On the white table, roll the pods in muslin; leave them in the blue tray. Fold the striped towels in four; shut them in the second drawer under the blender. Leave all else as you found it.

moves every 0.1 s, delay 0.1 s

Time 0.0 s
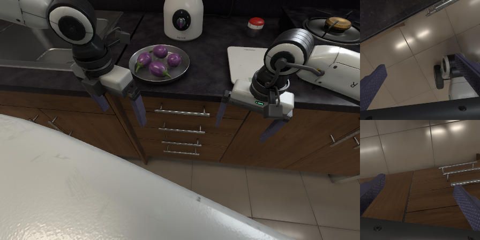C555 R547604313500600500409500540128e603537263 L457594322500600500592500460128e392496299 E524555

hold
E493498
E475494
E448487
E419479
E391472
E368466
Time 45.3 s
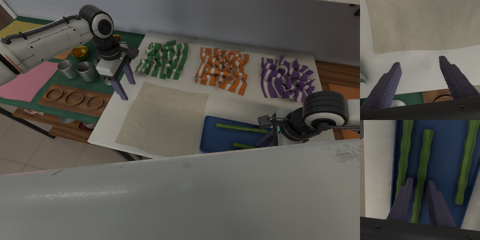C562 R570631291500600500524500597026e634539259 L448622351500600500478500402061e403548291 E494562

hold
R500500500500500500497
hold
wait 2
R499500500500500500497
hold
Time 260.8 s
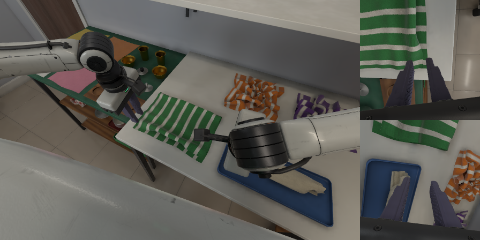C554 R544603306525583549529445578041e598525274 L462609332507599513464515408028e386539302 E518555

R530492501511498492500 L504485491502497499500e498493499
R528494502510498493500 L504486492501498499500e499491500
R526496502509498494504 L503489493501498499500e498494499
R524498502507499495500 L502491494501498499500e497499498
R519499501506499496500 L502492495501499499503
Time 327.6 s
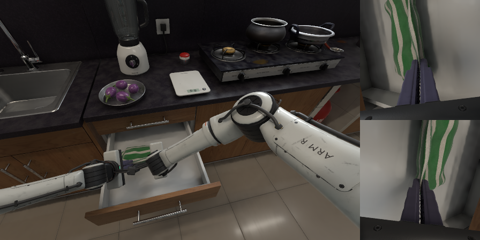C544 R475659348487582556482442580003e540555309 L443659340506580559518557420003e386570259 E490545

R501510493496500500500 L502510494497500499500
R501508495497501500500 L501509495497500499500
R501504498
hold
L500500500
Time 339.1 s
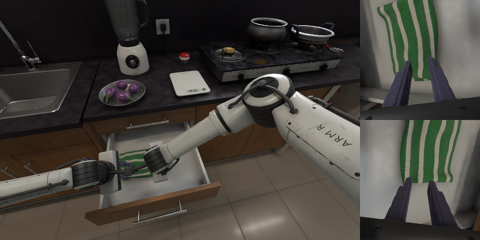C544 R477651336490588546481453586029e544547311 L445651329509586549519547414030e382563258 E490545

R498517501501500500471 L498517501501500500470
R498518501501500500500 L497519501501500500500
R498519501 L498518502501500500500
R498518502501499501500 L498517501501500500500
R498515501 L498516501
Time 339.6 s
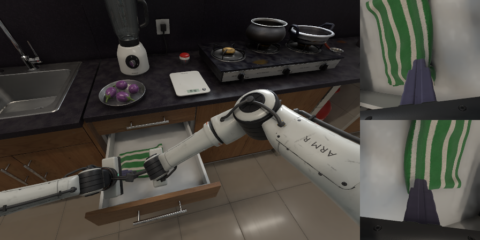C544 R476661337490588547482452586000e541554309 L444661330508586551519549415000e384568257 E490545

R498513501501500500500 L498513501501500500500
R499509501 L499509500
hold
L500500501
hold
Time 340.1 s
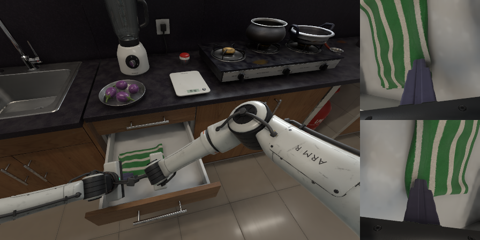C544 R475667338490587548481451585000e539559307 L443667330508585552519550415000e386572256 E490545

hold
hold
R499501501 L500501500
R499502502501500501500 L499503502
R499503502 L499504502
L500502501
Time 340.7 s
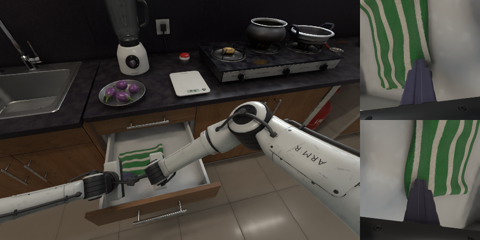C544 R475667338489587549482450585000e539559307 L443667331508585552519550416000e386572257 E490545

R500501500 L500501501
L500502501
R499501503 L500502503501500500500
R498501507501500500500 L498502508
R497499510502500500500 L497502512502500501500
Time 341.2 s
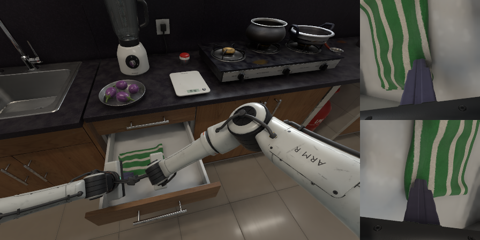C544 R475668339489586549482450584000e539560307 L443668332508585553519551416000e387573257 E490545

R497498512503500501500 L497501514503500501500
R497497514503500501500 L496499514
R497497516503500500500 L495498515503500501500
R496498519503499501500 L495497517504500501500
R495500520503499501500 L496498519504500500500
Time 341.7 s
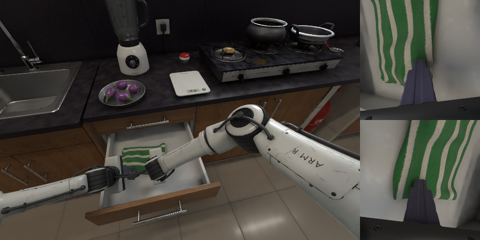C544 R473667346488584553482445582000e538561306 L441668339507582556518555418000e388573259 E490545

R496501522504500501500 L495499522504500501500
R495501522504500501500 L496501522504500501500
R495501522504500501500 L495501522504500501500
R495501522504500501500 L495501522503500501500
R495501520504500501500 L495501522503500501500
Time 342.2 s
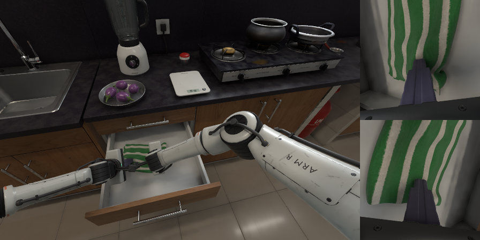C544 R471667358487580559483440578000e535564304 L439668351506578562517561422000e392575262 E490545

R495501519503500501500 L496501521504500501500
R496500519503500501500 L496501519504500500500
R496499515503500501500 L496501517503500500500
R498496511503500500500 L497501514502499501500
R498496509502500500500 L498502513502499501500
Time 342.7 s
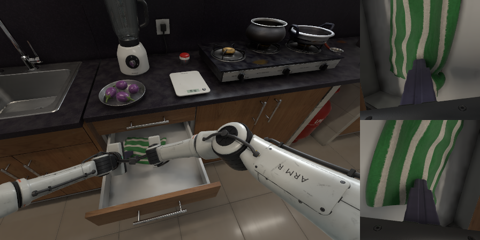C544 R468667369486576564484435574000e530568300 L436668362505574567516565426000e397576265 E490545

R498498508502500501500 L498502509
L498502503501500500500
L499502501
hold
hold
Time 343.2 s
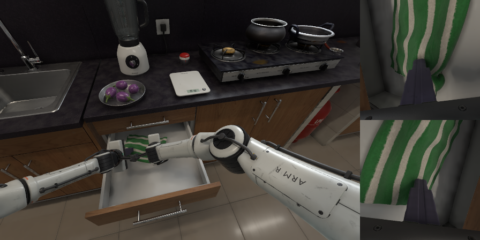C544 R467666371485574566484433572000e529569299 L435668366504572569516568428000e400577267 E490545

hold
R501496499499500500500
R501491497e509492509
R501488495498500499500e512492509
R501488493497500499500
R502491491497500500500
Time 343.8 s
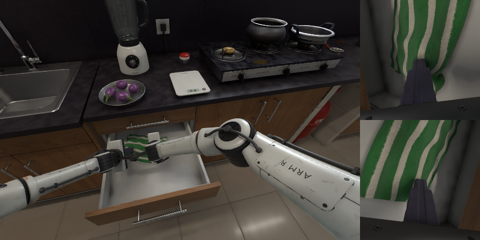C544 R468663370485575564484434573000e532566302 L435668366504572569516568428000e400577267 E490545

R503496488498500500500
R503500484497500499500
R504501482497500499500
R504501481497500499500
R504503481497500499500
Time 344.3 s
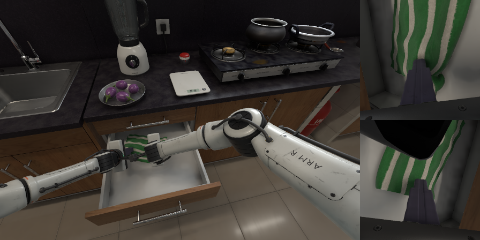C544 R470660362486579560483438577000e537562306 L436668366504572569516568428000e400577267 E490545

R503504484497500500500
R502506487498500500500
R502510491
R501515493
R500515496
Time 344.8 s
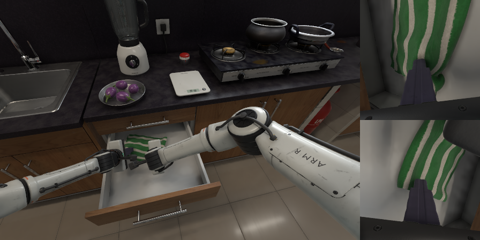C544 R471663354486581557483441579000e539563306 L435668366504572569516568428000e400577267 E490545

R500513497
R500509498
hold
hold
hold
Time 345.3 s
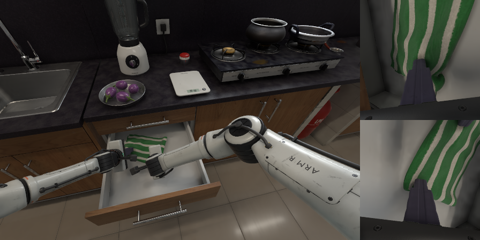C544 R471668353486581557483441579000e538567304 L435668366504572569516568428000e400577267 E490545

R501502503500499499500
R501502506 L500503499
R502502508501499499500
R502501510502498499500
R502501511502498499500
R502502513502498499500
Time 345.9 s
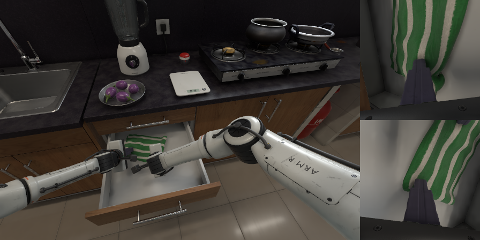C544 R472669356486580558480440577000e538567304 L435668366504572569516568428000e400578267 E490545

R503502514502498498500
R503501514502498498500
R503501514502498499500
R504501514502498499500
R502501513502498499500 L499503501
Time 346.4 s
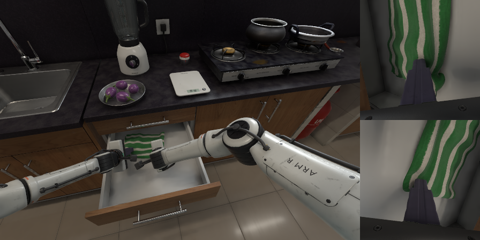C544 R473669363485578561476438574000e537568303 L435668366504572569516568428000e400578267 E490545

R501501513502499499500 L498503504
R499501512 L498503505
R499502512501500500500 L498503505
R498502510501500500500 L498503505
R498501508501500500500 L498503505
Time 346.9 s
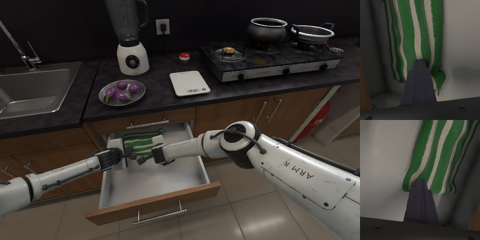C544 R473669370485576563474436572000e535569302 L435668369504572569516568428000e401577268 E490545

R499501505 L498503503
hold
hold
R501494496 L500495495
R502486492500500500510 L501486491499500500510
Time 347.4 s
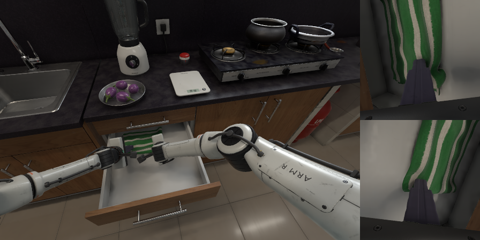C544 R472668372485576564474435571000e534570301 L435668370504572569516568428000e402577269 E490545

R503480489499500500507 L502480488499500500507
R504479485498500499510 L504479485498499500510
R504479482497500499500e512476512 L505479483496499500500
R504479480497500500506 L505478482496499501512
R506478479496500499500 L505478479496498501500
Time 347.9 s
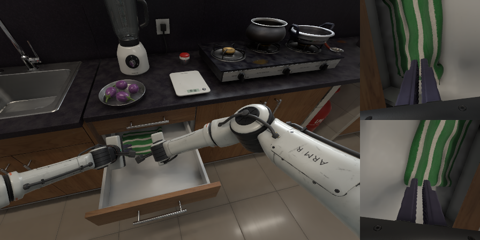C544 R474658364485577562473437573010e541559308 L436658362503575566517565426010e394571266 E490545

R506476478496500499505 L505477478495498500505
R505474479496500499500 L505475478495498500500e488482499
R505473480495500499503 L506473478495498501503
R508472482495500499500 L507472479494498501500
R510471483495501499503 L509471480494497501503
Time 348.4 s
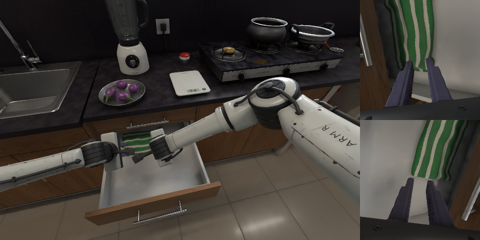C544 R477644352486582556472443577024e549546312 L439644350500580560519559421024e387562264 E490545

R512470483495501499500e514473503 L511470480494497501500
R514469484495500499503e517471502 L512470480494497501503e500490504
R518470487495500499500 L514470481494497501500e502485509
R520471488494500499500 L516471482494498501500e505484512
R521470489495500499500 L517470485494498501500e508486513
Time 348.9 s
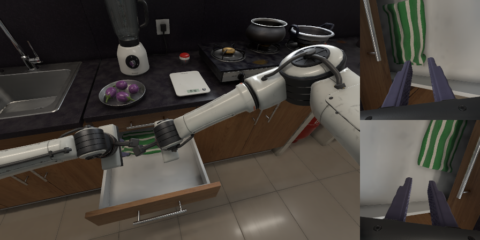C544 R485627343487587548472450582030e559532314 L446627339495586550522550416030e386555267 E490545

R522471490495500499505 L517471485494497501505e510487514
R523472492495500499500 L517472486494497501500e512487515
R523473495495500499500 L518474488495498500500e514486515
R523475496496501499500 L517475489495498500500e514487514
R522477497496501499504 L516477490495498501504
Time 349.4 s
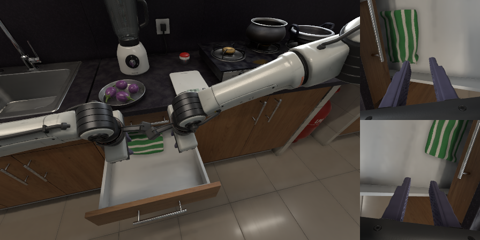C544 R497611338488591539471459586035e574520311 L455611330492591541526542413035e391547274 E490545

R520479498496500499500 L515479492496498501500
R519481499497500499500 L514481493496498500500
R518483499497500499500 L513483494496498500500
R514485499 L511486495
R508492500 L507492497499500501500
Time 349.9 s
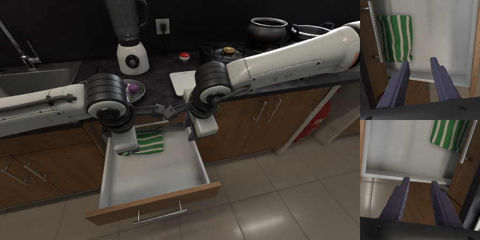C544 R509599337489594534471465589039e587514306 L463599326490594533529535411039e399541281 E490545

R503498500499500499500
hold
hold
hold
B499500497
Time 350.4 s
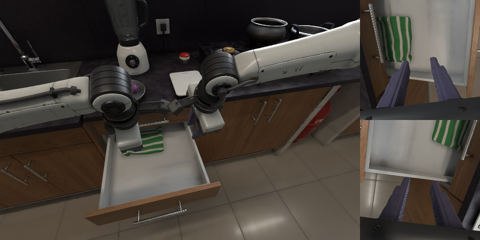C544 R511597337490594532470466589039e589513304 L465597325489594532528534410039e401540282 E490545

B498500492
R500500500 B497500486
B496500481
B495500475
B494500470
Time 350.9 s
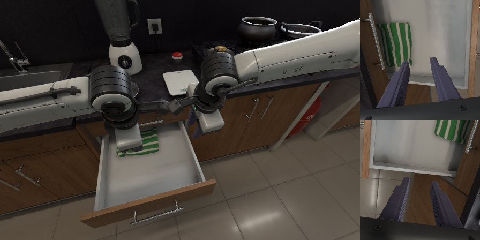C544 R511597337490594532470466589039e588513306 L465597325489594532528534410039e400540281 E490545

R501500500 B493500464
B492500459
L501499500 B490501455
B489501451
B489501446
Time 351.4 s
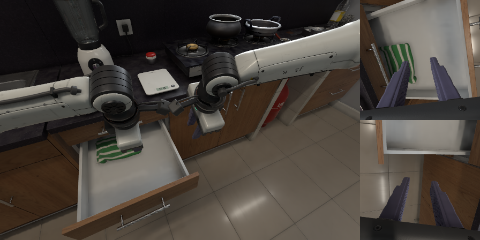C545 R511597337490594532470466589039e587513307 L465597325489594532528534410039e399540280 E490545

B488500441
R501500500 B487500437
L501500500 B487501434
B486501431
R500500501500501500500 B485501428
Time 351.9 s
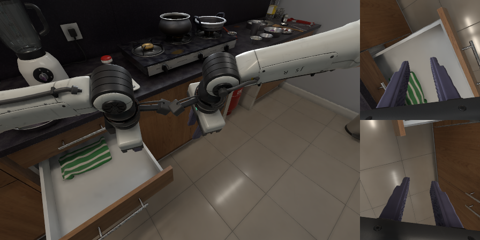C544 R511597337490594532470466589039e587513307 L465597325489594532528534410039e399540280 E490545

B484501425
B484501423
B484501421
B484502419
B483502418
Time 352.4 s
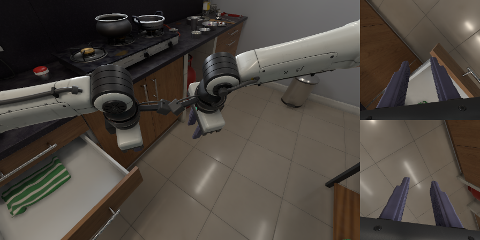C545 R511597337490594532471466590039e586513308 L465597325489594532528534410039e399540280 E490545

B483501418
R500500499 B483501417
B483501417
B483501417
B483501418
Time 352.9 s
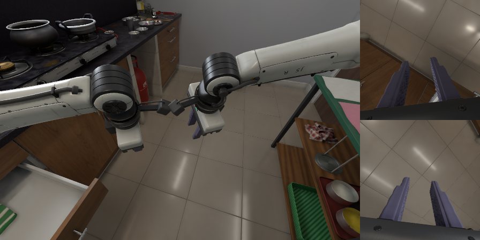C544 R511597337490594532471466590039e586513308 L465597325489594532528534410039e399540280 E490545

B483502419
B483502420
B484501422
B485501425
B485501428
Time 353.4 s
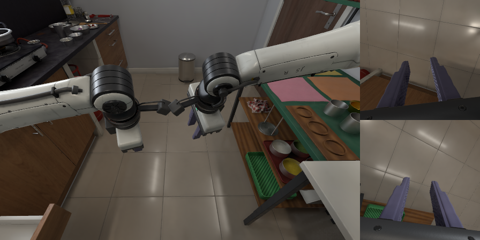C544 R511597337490594533471466590039e587513308 L465597325489594532528534410039e399540280 E490545

B486501430
B486501433
B487501437
R499500500 B488500441
B489500445
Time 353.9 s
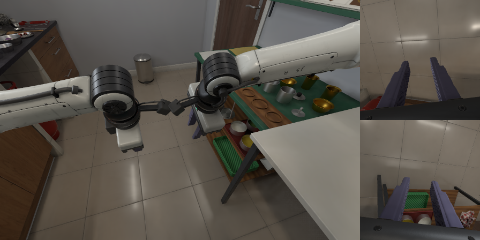C544 R511597337490594533471466590039e587513307 L465597325489594532528534410039e399540280 E490545

B489501449
L499500500 B490501453
B492500458
B493500464
B494500469
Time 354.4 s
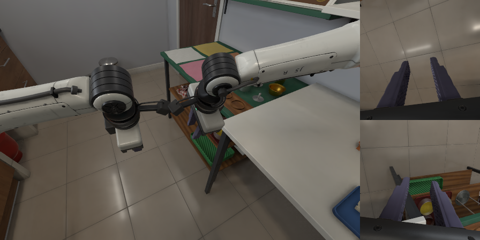C544 R511597337490594533471466590039e588513306 L465597325489594532528534410039e400540281 E490545

B494500474
R499500500500499500500 B495500480
B497500485
L499500500 B499500490
hold
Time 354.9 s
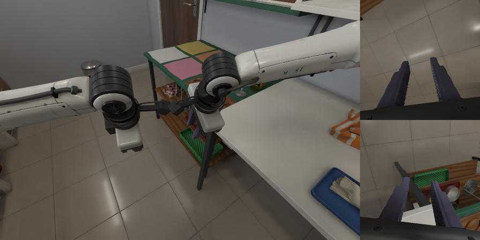C544 R511597337489594532471466589039e589513305 L465597325489594532528534410039e401540282 E490545

B501500496
B503500490
B506500482
R500500501 B509500475
B512500467
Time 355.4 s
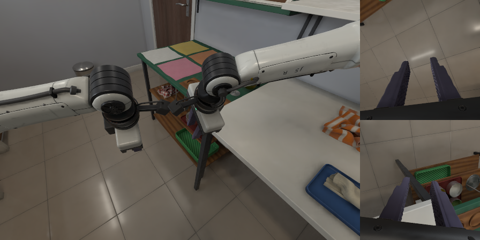C544 R511597337490594532471466589039e589513305 L465597325489594532528534410039e400540280 E490545

R500500500 B515499460
R501500500 L501500500 B517499453
B519499447
R501500500 B521499442
B523499437
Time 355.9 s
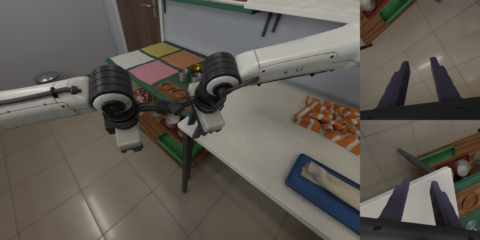C544 R511597337489594532471466589039e588513305 L465597325489594532528534410039e400540278 E490545

R500501500500501500500 B525499432
B526498428
R501500500 L501500500 B527498425
B528498423
B528498421
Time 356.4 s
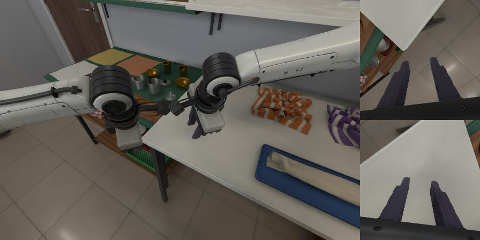C544 R511597337490594533471466589039e587513305 L465597325489594532528534410039e399540277 E490545

B529498420
L500500500 B529498420
B529498420
B528498421
B528498423
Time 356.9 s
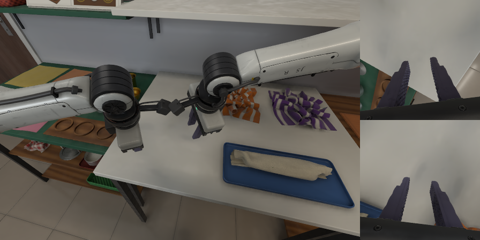C544 R511597337490594533471466589039e587513305 L465597325489594532528534410039e399540277 E490545

B527498426
B526498429
B524498433
B522499438
B520499444
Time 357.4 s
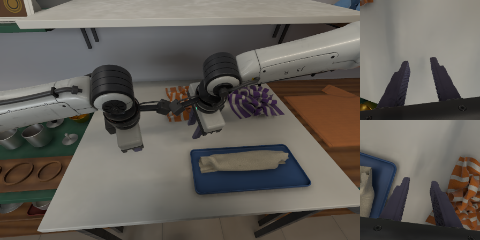C545 R511597337490594532471466590039e588513305 L465597325489594532528534410039e400540278 E490545

R499500500 B518499450
B516499456
B514500462
L499500500 B511500469
B508500476
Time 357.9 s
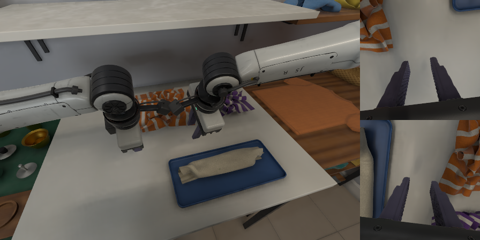C545 R511597337490594532471466590039e589513305 L465597325489594532528534410039e400540280 E490545

B506500484
R499500500500499500500 L499500499 B503500492
R498500500
hold
hold
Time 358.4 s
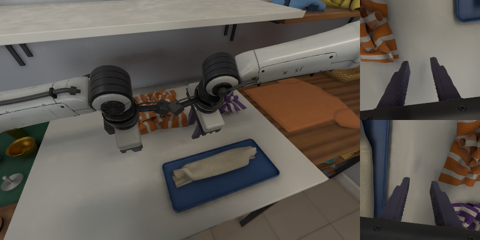C544 R511597337489594532471466589039e589513304 L465597325489594532528534410039e401540282 E490545

hold
R499502506499501500500 L498500505
R497505512498502500500 L497500510501500500500
R496507516497502500500 L496502514502500500500
R496508518497502500500 L495503516502499501500
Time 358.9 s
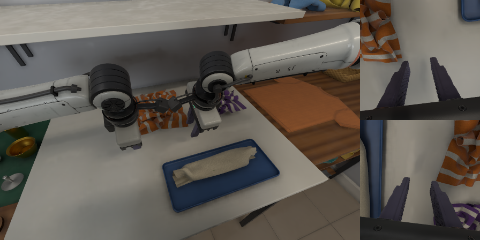C544 R510599341490595530472468591039e588514305 L464597328489594533528535411039e400540282 E490545

R495509520497503500500 L494504518502499501500
R495509521497503500503 L495505519502500500503
R495510521497503500500 L494506520503500500500
R495511521496504500500 L494507520503499501500
R496512519495504500500 L494509520503500501500
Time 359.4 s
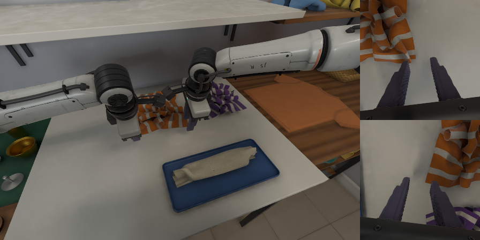C544 R507604352492597524477475594039e581519309 L461600338487592537529539413039e401541282 E490545

R496512518494503499500 L494510520502500500500
R496511517493503498500 L494510519502499500500
R496510515492504497500 L495510517
R497510512491503497500 L496511515
R498509510492502497500 L496512513501500500500
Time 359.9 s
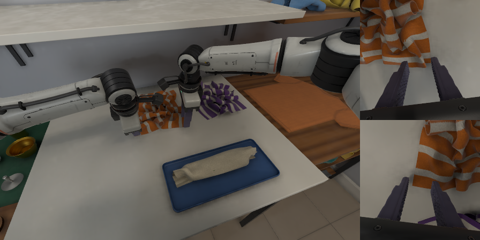C544 R505610361497599510484490598042e569526313 L458606349486591539530542414042e403544283 E490545

R499508509494503498500 L496511512
R498506507495502499500 L497509509
R499503503497501499500 L499505505
R500501501 L499502501
hold
